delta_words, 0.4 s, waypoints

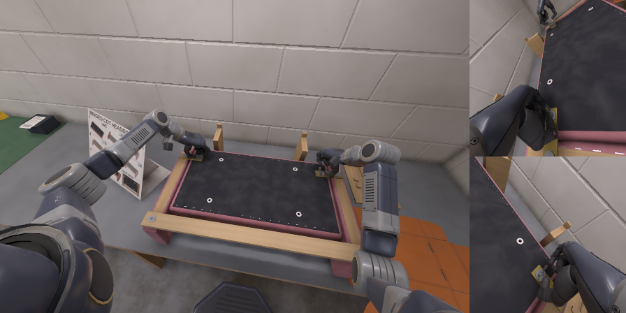R 353 559 429, 0 100 -1, -23 1 97, 15, tips 17 26 106, 17 68 107, 7 44 74, -10 40 66, -22 39 59. L -159 580 516, 1 100 0, -97 1 -25, 9, tips 19 -30 106, 18 -63 108, 6 -44 74, -10 -40 66, -21 -39 60. Base. Camera 738, 0 75 67, 100 0 0

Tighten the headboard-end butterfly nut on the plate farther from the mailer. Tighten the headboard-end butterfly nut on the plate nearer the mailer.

R down 1 away 1 ccw 36 tipleft 1 close 7t500504500i500495500m499500500r500500500l501500500 L right 0 cw 1 close 9t485495496i502511494m499500500r500500500l500500500 B500500500
